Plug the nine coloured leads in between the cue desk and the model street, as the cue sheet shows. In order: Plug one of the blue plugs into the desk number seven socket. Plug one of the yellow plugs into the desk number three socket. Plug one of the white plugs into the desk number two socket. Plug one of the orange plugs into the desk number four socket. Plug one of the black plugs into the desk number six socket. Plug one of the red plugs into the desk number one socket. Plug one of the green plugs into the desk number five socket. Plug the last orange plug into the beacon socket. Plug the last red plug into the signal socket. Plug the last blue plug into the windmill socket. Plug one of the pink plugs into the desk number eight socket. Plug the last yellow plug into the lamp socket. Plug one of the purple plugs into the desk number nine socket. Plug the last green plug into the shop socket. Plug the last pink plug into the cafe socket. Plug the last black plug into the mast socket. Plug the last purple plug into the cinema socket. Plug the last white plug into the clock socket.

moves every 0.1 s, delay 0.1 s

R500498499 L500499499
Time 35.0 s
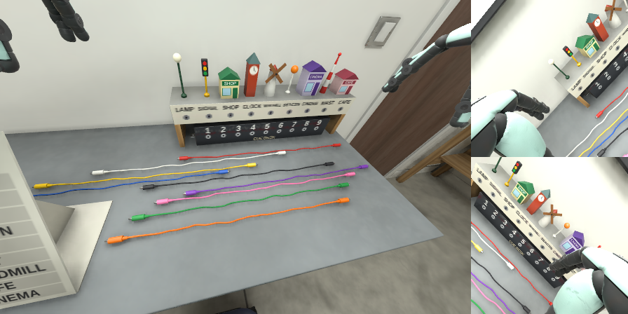C547 R568523301500600500483500599081t513490603i518589604m503590605e610497217 L459510292500600500517500402081t513510603i518411604m503410605e398493241 E489528

E509500
E533500
R499499498 L499498498 E566501
E598501
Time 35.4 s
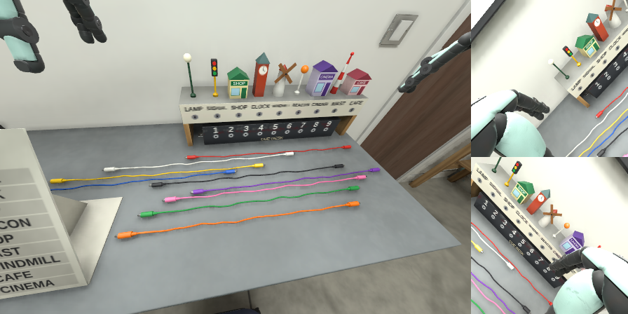C547 R573522296500600500490500600081t513490603i518589604m503590605e610497209 L464510295500600500510500401081t513510603i518411604m503410605e400492249 E493528

E620501
E628501
E621501
E599501
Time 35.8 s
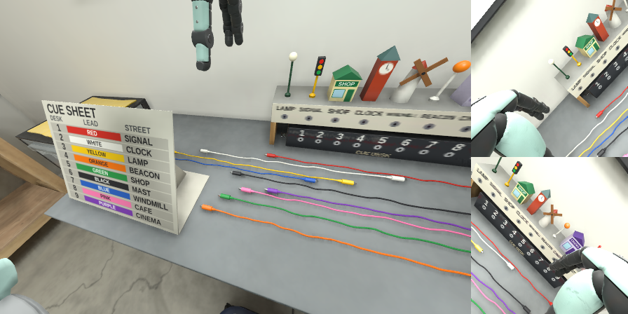C546 R597523253500600500538500593081t513490603i518589604m503590605e589497159 L500510303500600500462500407081t513510603i518411604m503410605e422493292 E522528

E565500
hold
hold
hold
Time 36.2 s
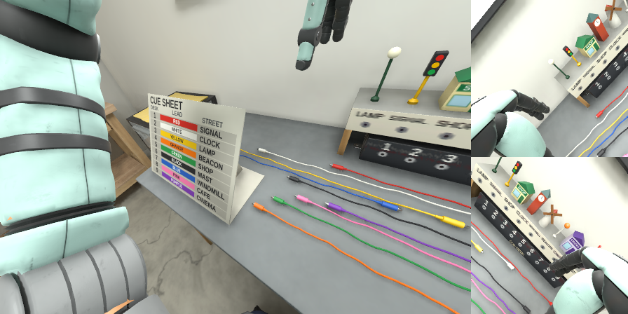C542 R601524225500600500562500579081t513490603i518589604m503590605e568498137 L521511299500600500438500421081t513510603i518411604m503410605e443494310 E539529

hold
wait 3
E488506
E461517
E428532
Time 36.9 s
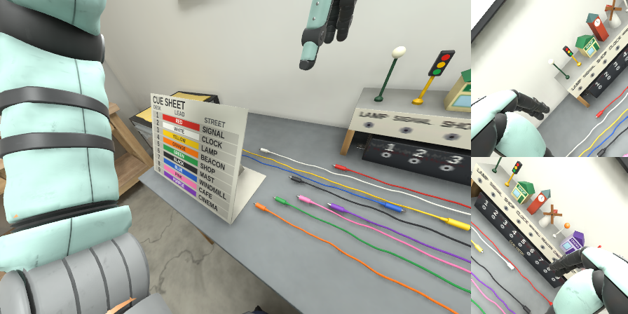C543 R601524225500600500562500579081t513490603i518589604m503590605e568498137 L521511299500600500439500421081t513510603i518411604m503410605e443493310 E538529

E400544
E386550
E392548
E416537
